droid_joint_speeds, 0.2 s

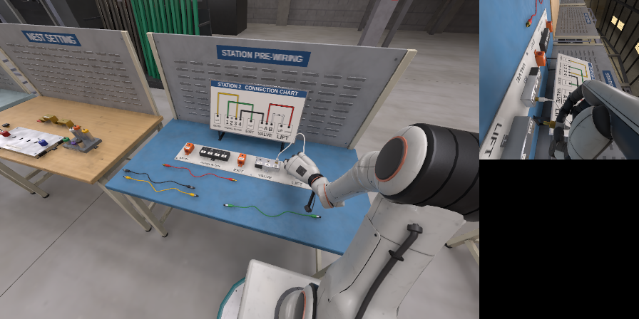R joints 7 20 136 -26 -63 -23, 660 48 131, 82 -14 -55, 31 92 23, 0, tips 24 51 154, 27 80 156, 9 64 89, -15 61 80, -31 59 72. Torso joints 572. Base. Camera 19 178 780, 67 19 -72, 27 -96 0

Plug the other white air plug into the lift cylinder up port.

[-0.59, 0.07, -0.17, 1.09, 0.51, -1.28, 1.00, 0.000, 0.000, 0.000, 0.000, 0.000, 0.000, 0.000, 0.000, 0.000, 0.000, 0.000, 0.000, 0.000, 0.000, 0.000, 0.000, 0.000, 0.000, 0.00]
